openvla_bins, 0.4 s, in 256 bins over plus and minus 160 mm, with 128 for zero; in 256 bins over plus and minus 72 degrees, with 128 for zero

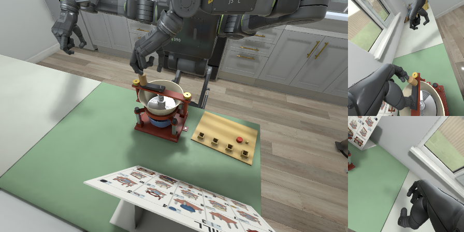R -397 -264 638, -3 65 76, -33 71 -62, 20, tips 17 23 106, 17 72 108, 6 44 74, -10 40 66, -22 39 59. L -82 -158 524, -3 65 76, 98 -12 14, 45, tips 15 -17 124, 24 -77 125, 6 -77 125, -10 -40 66, -21 -39 60. Base. Camera 562, 3 -65 -76

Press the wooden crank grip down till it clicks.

128 128 128 128 128 128 53 128 128 128 128 128 128 128 128 128 128 128 128 128 128 128 129 136 137 128 128 128 120 128 128 128 128 128 128 128 128 128 128 128 128 128 128 128 128 128 128
